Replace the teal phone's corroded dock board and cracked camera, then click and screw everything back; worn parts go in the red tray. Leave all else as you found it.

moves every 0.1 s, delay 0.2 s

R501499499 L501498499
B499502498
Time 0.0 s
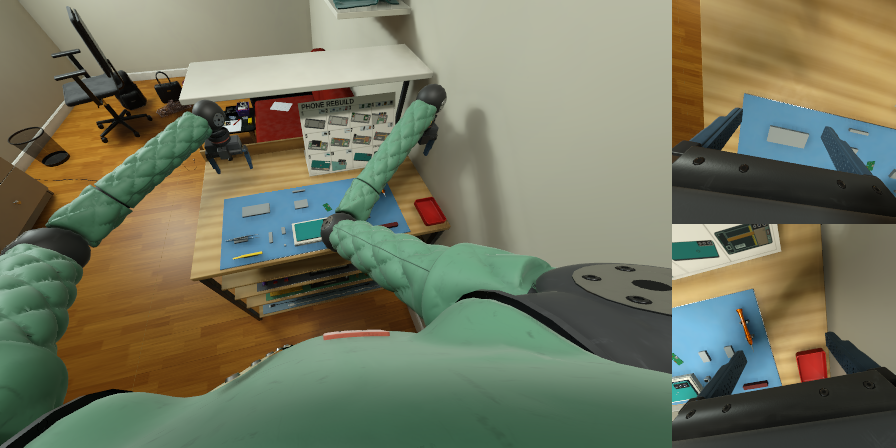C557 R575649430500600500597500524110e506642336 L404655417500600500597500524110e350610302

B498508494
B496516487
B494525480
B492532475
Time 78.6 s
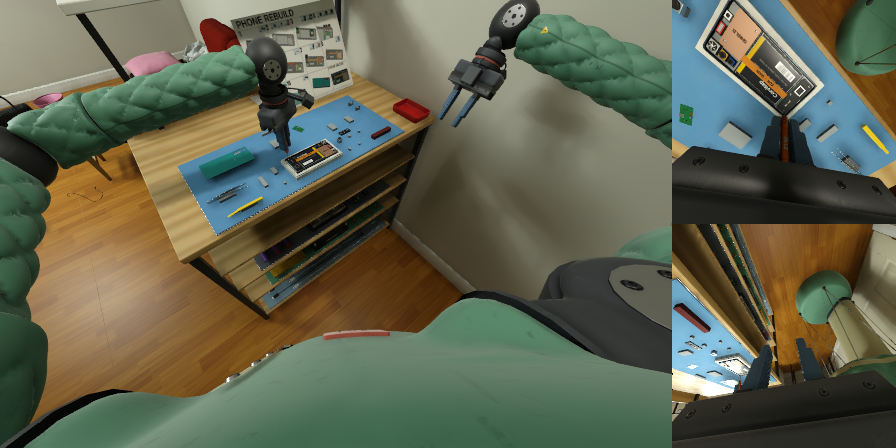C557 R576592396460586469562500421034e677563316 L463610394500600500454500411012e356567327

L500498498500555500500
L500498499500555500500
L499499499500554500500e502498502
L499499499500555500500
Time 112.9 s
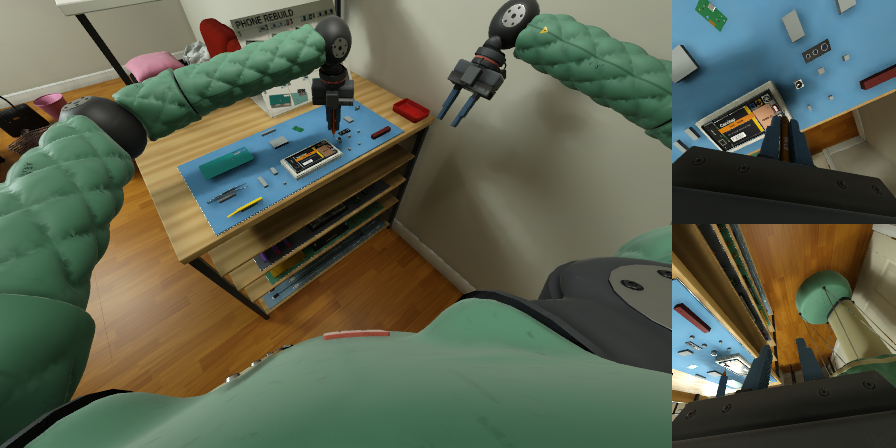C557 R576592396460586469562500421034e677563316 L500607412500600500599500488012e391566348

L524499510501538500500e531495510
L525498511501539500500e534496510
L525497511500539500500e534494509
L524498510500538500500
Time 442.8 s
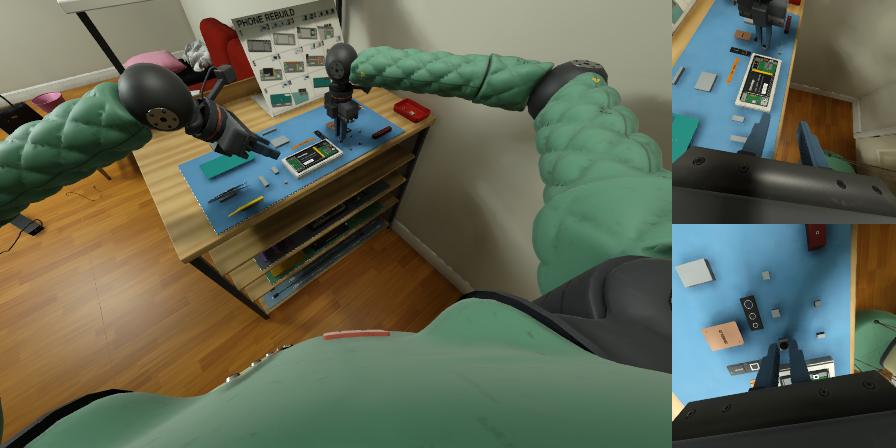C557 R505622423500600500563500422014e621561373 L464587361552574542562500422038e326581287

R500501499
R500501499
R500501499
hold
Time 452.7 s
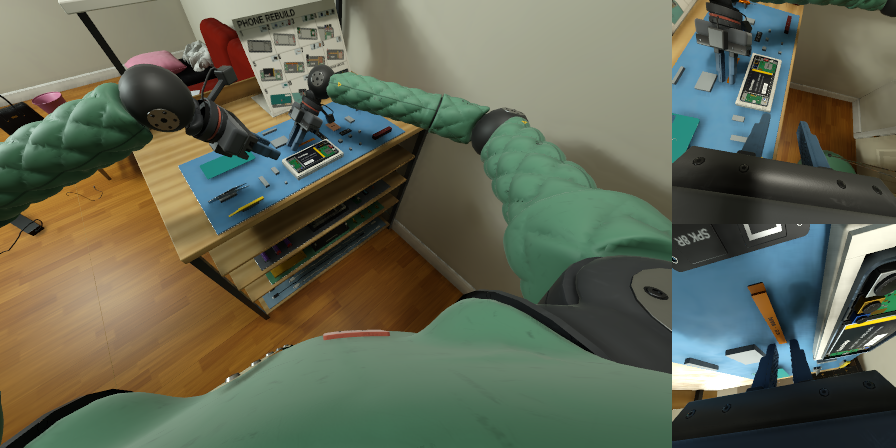C557 R463626412449577460562500421018e603587376 L464587361553574542562500422038e326581287

hold
R500500499500500500497
hold
R500500499500500500497
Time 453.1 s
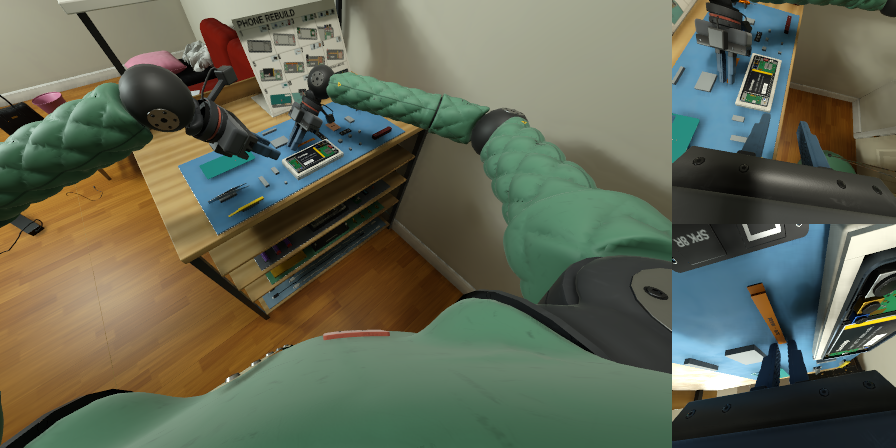C557 R463626412449576460562500422010e603587376 L464587361553574542562500422038e326581287

hold
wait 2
R500494499
R500488499
R501480498
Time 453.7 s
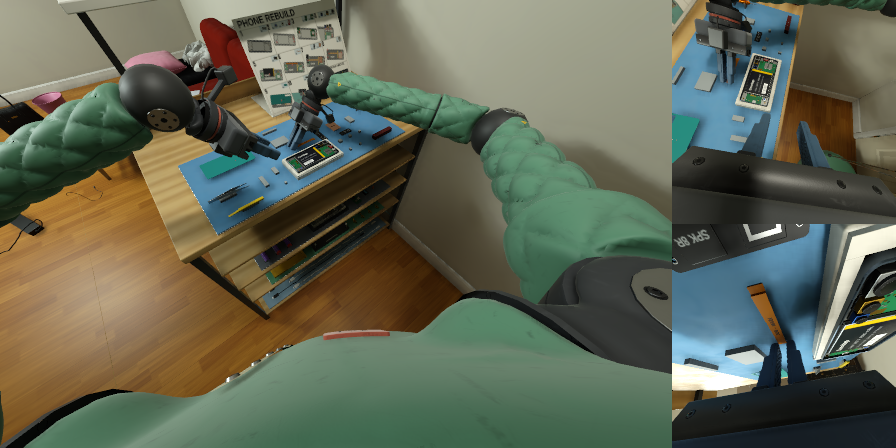C557 R463626412449576460562500422009e603587376 L464587361553574542562500422038e326581287

R502477495
R504480488
R506486480
R509492470
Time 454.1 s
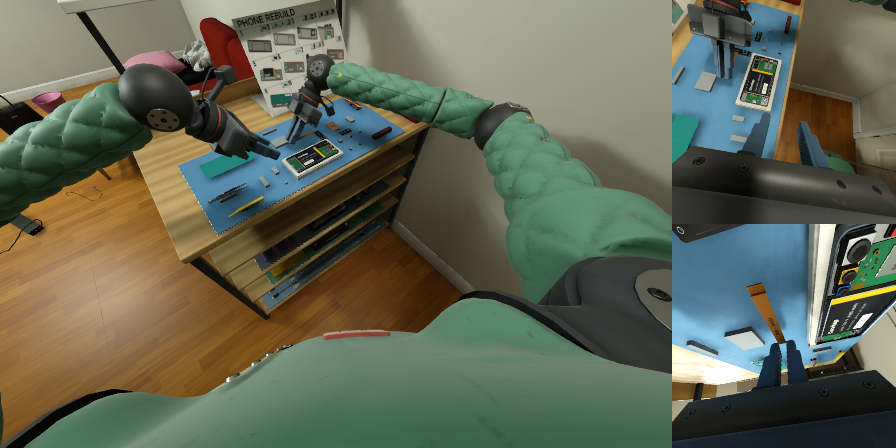C557 R463618410449576460562500421009e604584376 L464587361553574542562500422038e326581287

R512497463e518500493
R511499465
R509500472
R505504482
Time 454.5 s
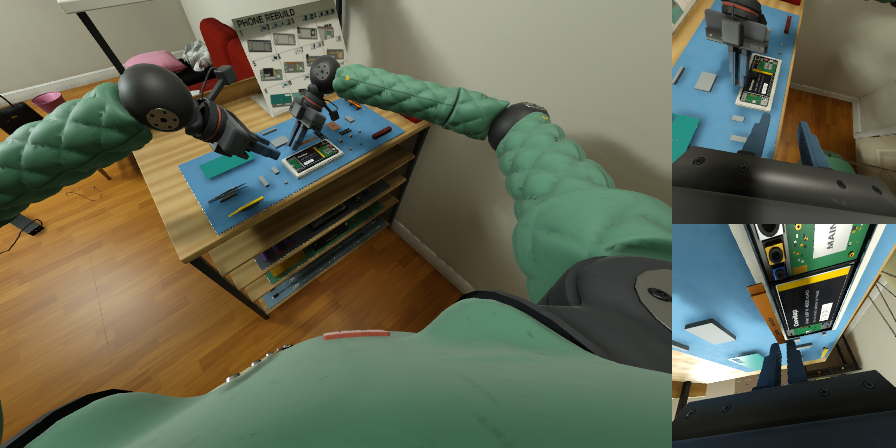C557 R467615397449577460562500421009e611582374 L464587361553574542562500422038e326581287

R503509490
R501508496
R501505499
hold
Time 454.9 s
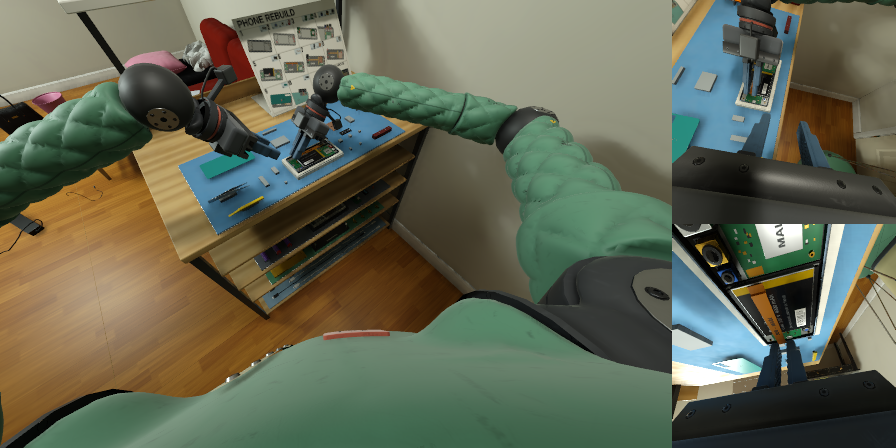C557 R469618391449576460562500421009e616583372 L464587361553574542562500422038e326581287

R500500499
R500499499
hold
hold
hold
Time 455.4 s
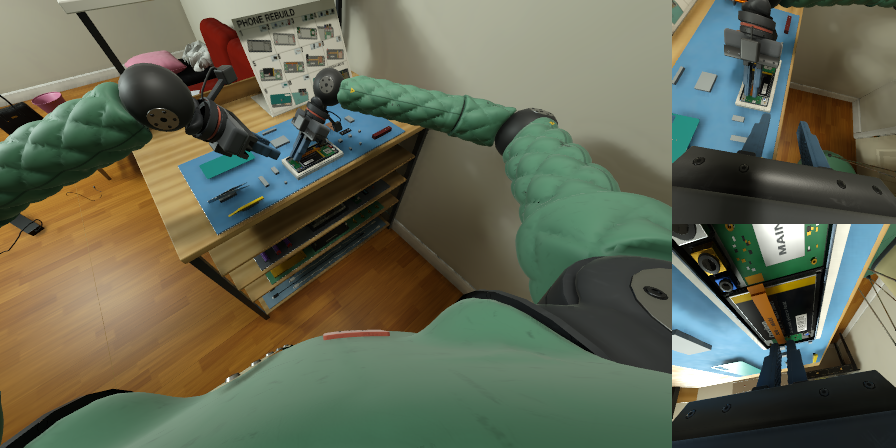C557 R469619391449576460562500422009e616584371 L464587361553574542562500422038e326581287

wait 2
R501500499
R501502499
R500503499
R500502499
hold
R500500499
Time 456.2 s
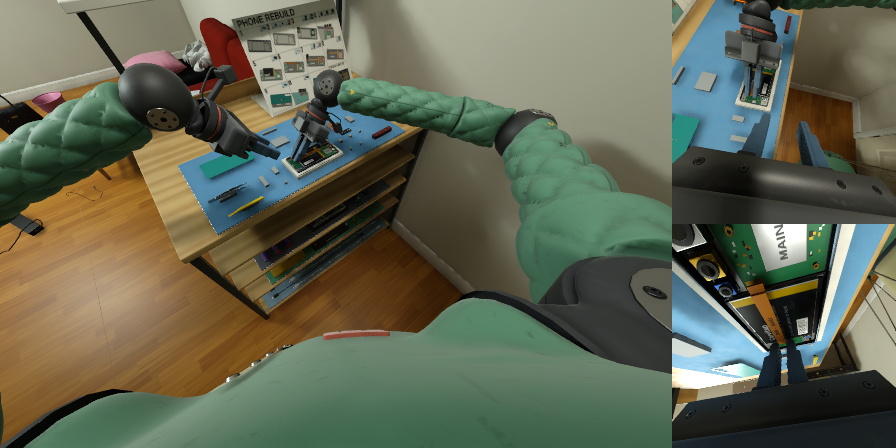C557 R469621391449576460562500422009e616585371 L464587361552574542562500422038e326581287

hold
hold
R500500499500500500507
hold
hold
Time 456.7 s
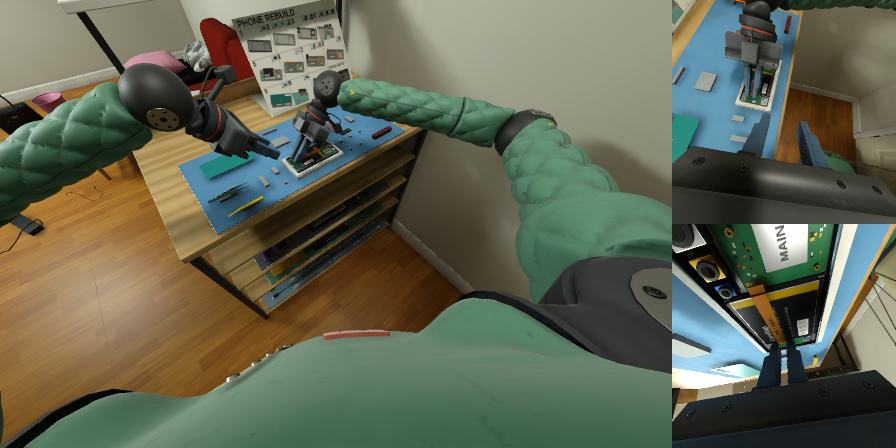C557 R469621391449576460562500421009e615585371 L464587361552574542562500422038e326581287

hold
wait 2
R501495499
R501491499501500499484
R502490501503500497500
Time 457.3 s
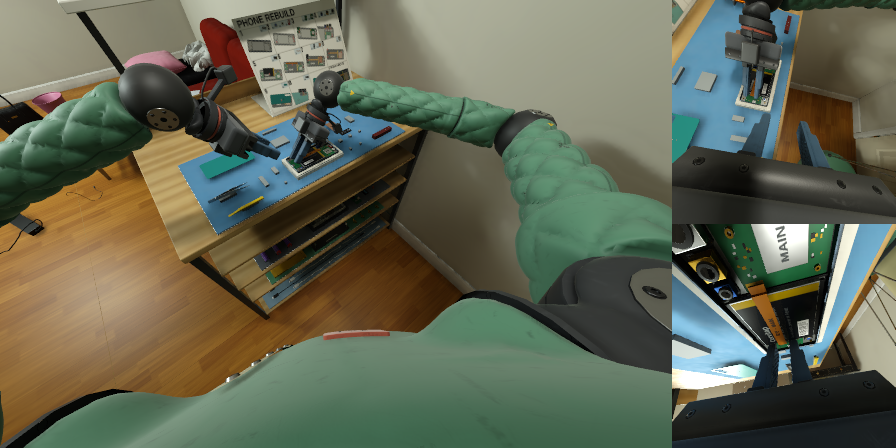C557 R469621391449576460562500421016e615585371 L464587361552574542562500422038e326581287

R504494502506500493500
R509497505511500486500
R513498509516500480500
R514498511519500477500
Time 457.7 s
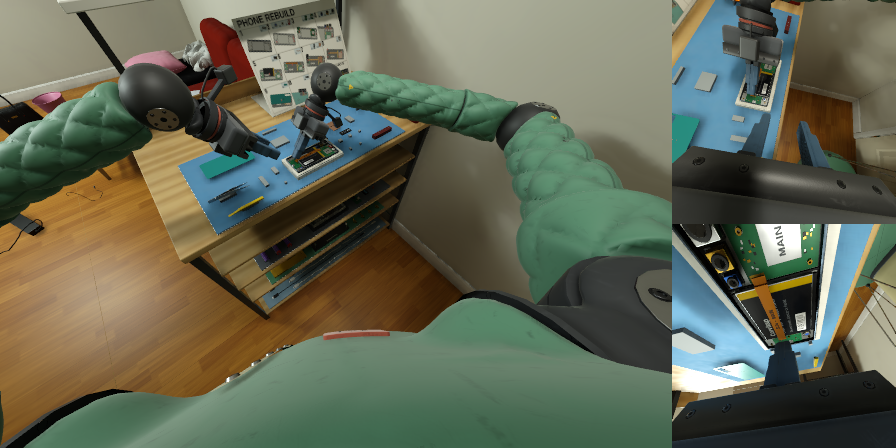C557 R470619392456583465562500421000e615581372 L464587361552574542562500422038e326581287

R515498511519500476500
R513497509516500480500e478471512
R510497506512500485500
R507500504508500490500
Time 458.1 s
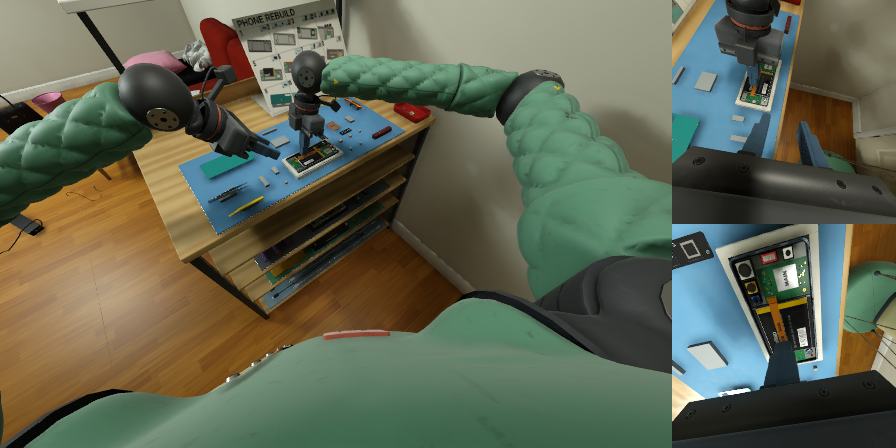C557 R476618397486598490562501422000e609567378 L464587361553574542562500422038e326581287

R505503502505500493500
R503504501
R501504500
R501502499
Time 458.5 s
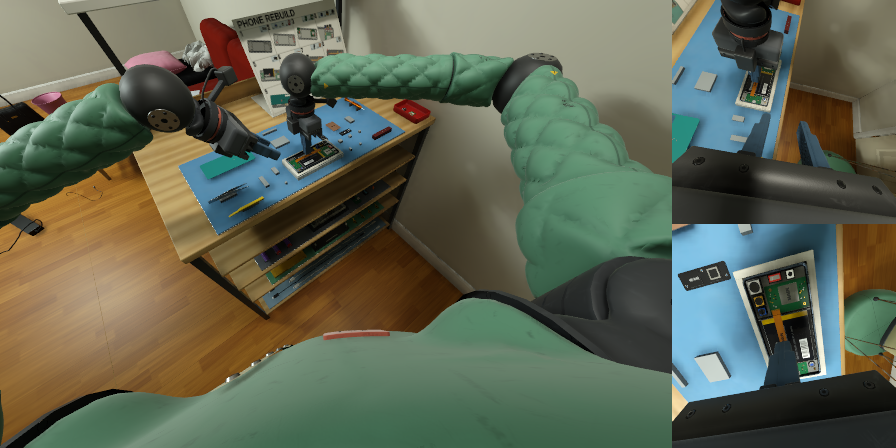C557 R479620399500600500562500422000e604561380 L464587361553574542562500422038e326581287

hold
hold
R501500499
R501502499
R501502499
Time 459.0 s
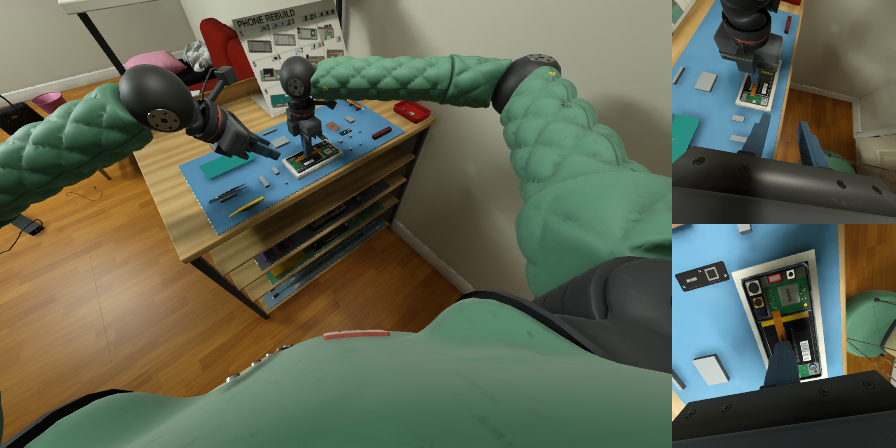C557 R479621399500600500562500422000e603561380 L464587361553574542562500422038e326581287

R500501499
hold
hold
R501501499
R501503499
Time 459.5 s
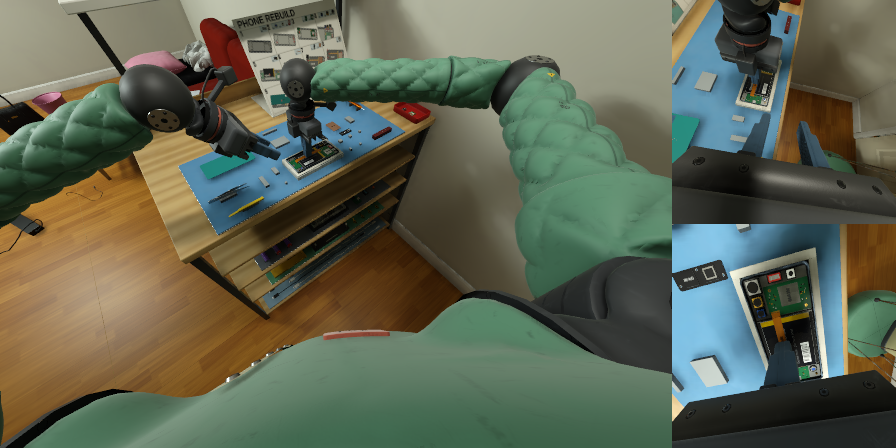C557 R478622399500600500562500422000e603562380 L464587361553574542562500422038e326581287

R501504499
R501505499
R501505499
R501506499
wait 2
R501504499
R501502499
R501500499
R501499499
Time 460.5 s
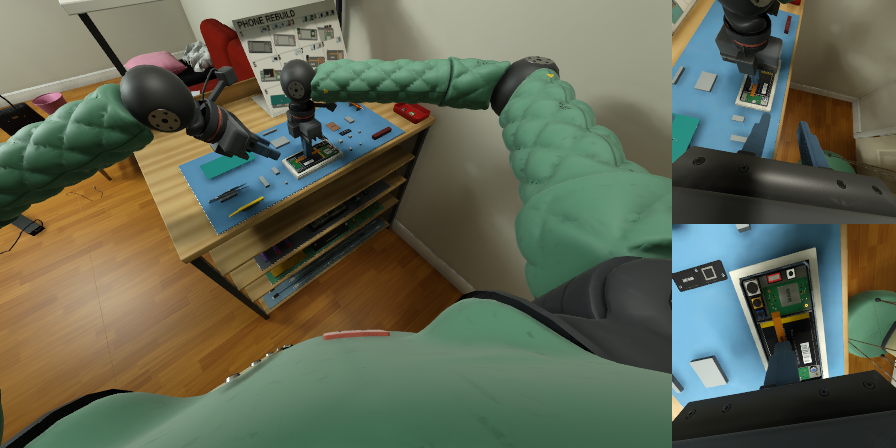C557 R478622399500600500562500422000e603562380 L464588361553574542562500422038e326581287

hold
hold
R501493499
R501487500
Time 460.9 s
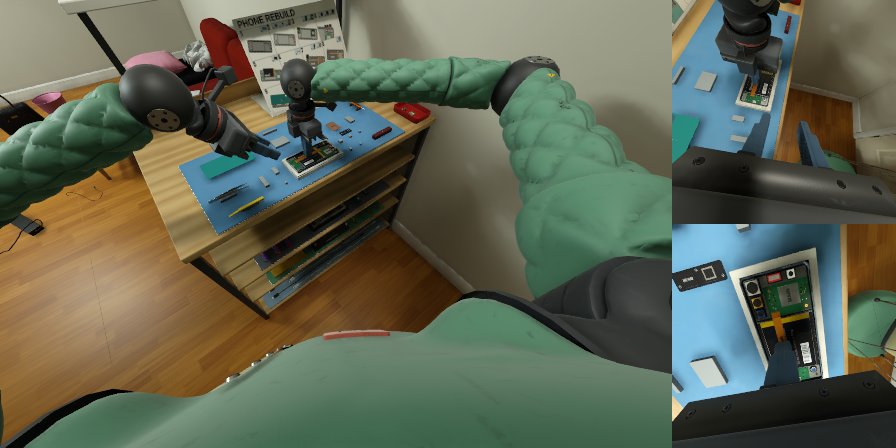C557 R479622399500600500562500422000e604562380 L464587361553574542562500422038e326581287

R501483502499500502500
R502484506496500504540
R505489515492500510540
R507495524488500516540
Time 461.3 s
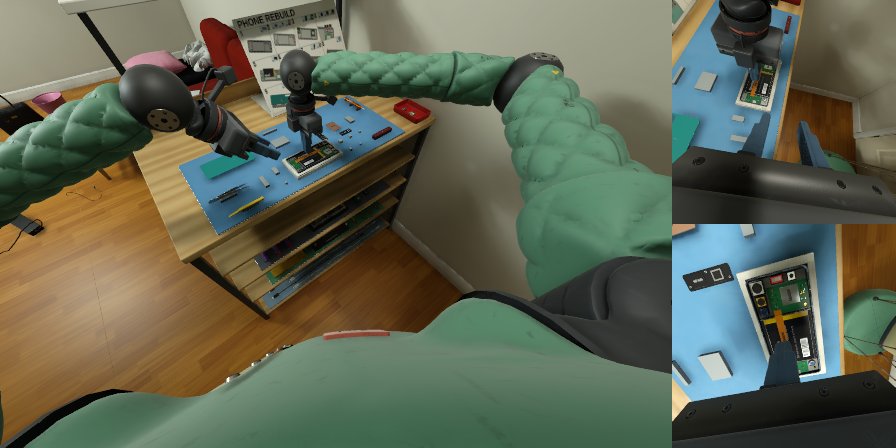C557 R479617400498600499562500422000e604561380 L464587361553574542562500422038e327581287

R509498533483500521540
R510497540480500526530
R511496540480500527500
R511496539481500525500
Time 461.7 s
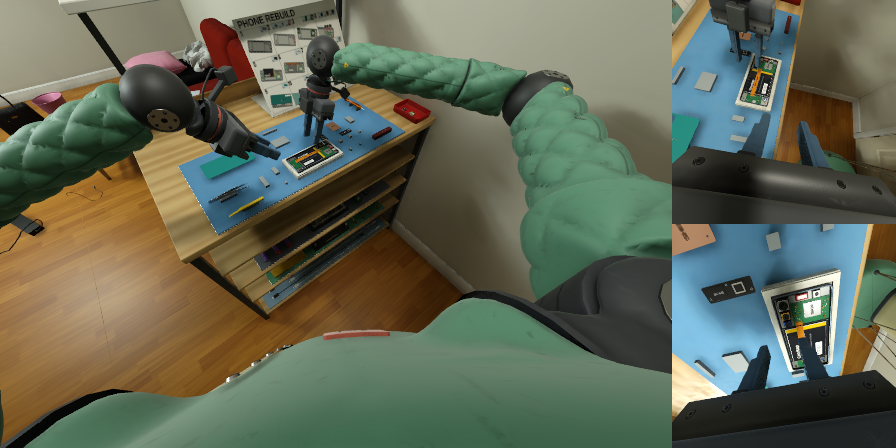C557 R481615411474594478562499422050e612567376 L464587361552574542562500422038e326581287

R508497532484500521500
R505500523488500516500e490522499
R503507514493500510500
R502514506496500505500
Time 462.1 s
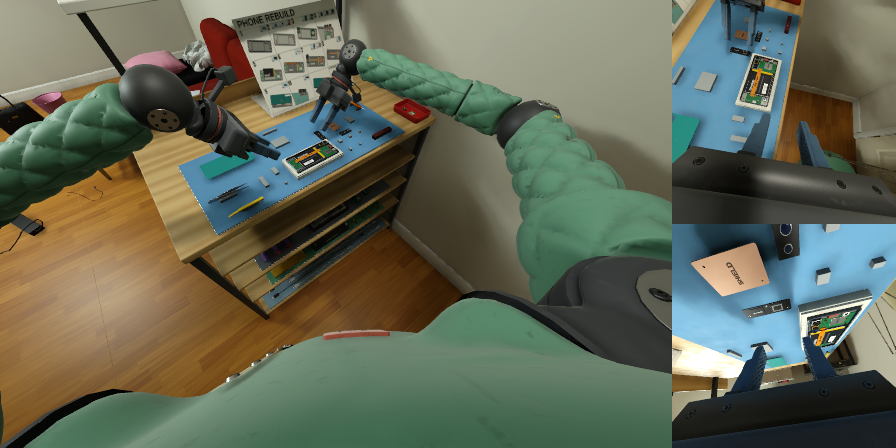C557 R485614427445571456562500422051e615580372 L464587361552574542562500422038e326581287

R501516501
R500515500
R500510500
R500506499
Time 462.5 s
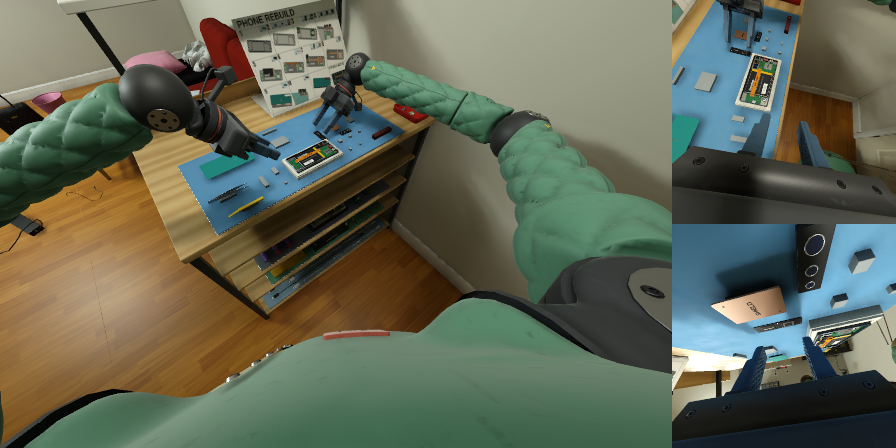C557 R486620430440564452562500422051e613586371 L464587361552574542562500422038e326581287

hold
hold
hold
hold
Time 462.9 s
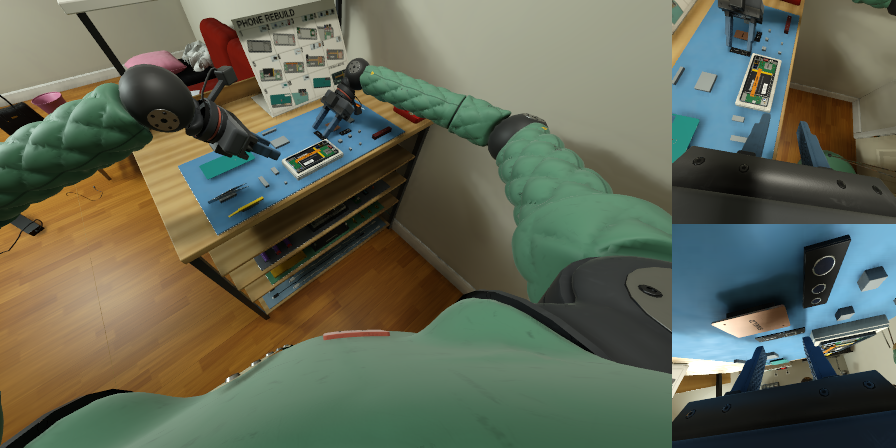C557 R486623430440564452562500422051e613588371 L464587361552574542562500422038e326581287

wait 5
R500502499500501500500
R500505500
R500505500
R500502499
R500501499
